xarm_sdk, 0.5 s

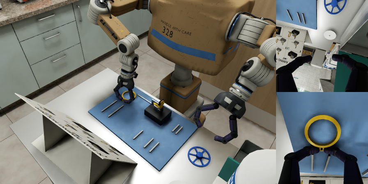R 381 -97 11, 24 2 -97, -8 100 0, 9, tips 0 -14 130, 0 12 131. L 436 347 219, 66 -14 -74, -11 95 -28, 49, tips 0 33 130, 0 -33 130. Base. Camera 864 452 768, -53 -49 -69, -68 74 0
right.set_servo_cartesian([380.6, -97.5, 11.3, -179.9, 13.7, -175.4])
right.set_gripper_position(62)
right.move_thumb(0.0, -14.0, 129.8)
right.move_index(0.0, 11.8, 130.6)
left.set_servo_cartesian([435.6, 346.9, 218.7, -159.2, 37.5, -160.1])
left.set_gripper_position(329)
left.move_thumb(0.0, 32.9, 130.3)
left.move_index(0.0, -32.6, 130.4)
base.move(0.0, 0.0, 0.0)

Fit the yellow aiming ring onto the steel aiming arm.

right.set_servo_cartesian([379.9, -97.7, 20.8, -179.9, 13.7, -175.4])
right.set_gripper_position(0)
right.move_thumb(0.0, -9.2, 127.2)
right.move_index(0.0, 4.5, 126.8)
left.set_gripper_position(330)
left.move_thumb(0.0, 33.3, 129.5)
left.move_index(0.0, -32.5, 130.5)
base.move(0.2, 0.1, 0.0)
